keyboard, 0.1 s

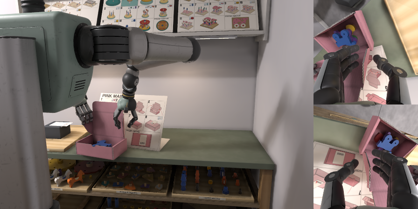R -169 354 1207, -20 96 18, -97 -17 -16, 33, tips 0 -26 145, 23 23 146, 0 24 147, -23 24 147. L -389 355 1292, 27 96 0, -63 17 76, 33, tips 0 27 145, 23 -23 146, 0 -24 147, -23 -24 147. Base. Camera 508, 0 21 98, 100 2 0

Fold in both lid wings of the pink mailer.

R> d3 r14 s3 q1 x1 L> a4 r14 e1 x1
